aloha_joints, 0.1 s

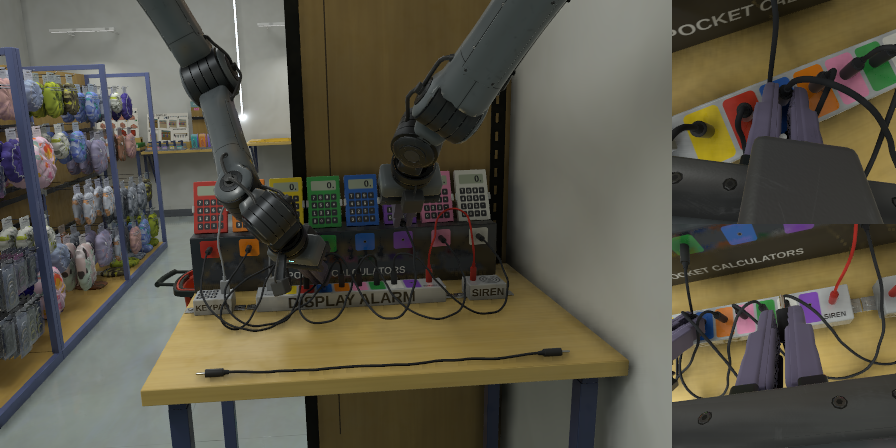R joints 60 43 -122 105 9 -23 -115, 400 -68 979, 42 57 -71, 80 -60 0, 10. L joints 38 10 -129 79 26 -87 119, 317 67 859, 68 26 -69, 36 -93 0, 10. Torso joints 668. Base. Camera -306 -734 1185, 62 75 -22, 76 -65 -4
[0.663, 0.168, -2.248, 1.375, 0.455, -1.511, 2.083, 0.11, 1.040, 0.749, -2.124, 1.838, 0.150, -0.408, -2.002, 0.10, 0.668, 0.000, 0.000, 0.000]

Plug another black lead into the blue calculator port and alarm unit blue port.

[0.644, 0.175, -2.224, 1.352, 0.442, -1.474, 2.072, 0.01, 1.042, 0.751, -2.125, 1.841, 0.150, -0.409, -2.003, 0.00, 0.668, 0.000, 0.000, 0.000]
